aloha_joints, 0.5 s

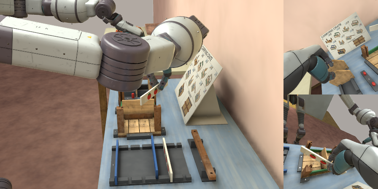R joints 104 19 -79 67 115 -86 -87, 757 47 178, -3 6 -100, -66 75 6, 1, tips 22 46 153, 30 67 155, 6 68 154. L joints 91 70 -66 102 68 -49 19, 774 412 208, 6 -1 -100, -96 26 -6, 22, tips 22 -37 153, 29 -79 155, 5 -79 154. Torso joints 408. Base. Camera 353 -1053 623, 27 88 -38, 95 -30 -3
[1.580, 1.229, -1.152, 1.773, 1.187, -0.862, 0.324, 0.18, 0.022, -0.037, 0.153, 0.029, -0.079, 0.155, 0.005, -0.079, 0.154, 1.819, 0.332, -1.377, 1.167, 2.004, -1.498, -1.515, 0.01, 0.022, 0.046, 0.153, 0.030, 0.067, 0.155, 0.006, 0.068, 0.154, 0.408, 0.000, 0.000, 0.000]

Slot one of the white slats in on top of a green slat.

[1.578, 1.229, -1.153, 1.772, 1.188, -0.859, 0.323, 0.18, 0.022, -0.037, 0.153, 0.029, -0.078, 0.155, 0.005, -0.079, 0.154, 1.864, 0.116, -1.422, 0.907, 1.994, -1.739, -1.857, 0.00, 0.023, 0.061, 0.148, 0.030, 0.057, 0.151, 0.007, 0.063, 0.152, 0.409, 0.000, 0.000, 0.000]
